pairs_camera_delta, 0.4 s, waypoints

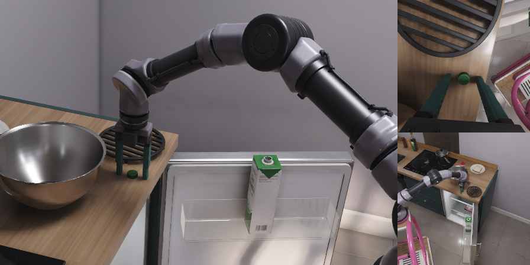R -163 97 1632, -8 86 50, 97 17 -15, 55. Camera 1821, 8 -86 -50

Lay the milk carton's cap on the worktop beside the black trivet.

position x=+2 y=-20 z=-12 grip=+25
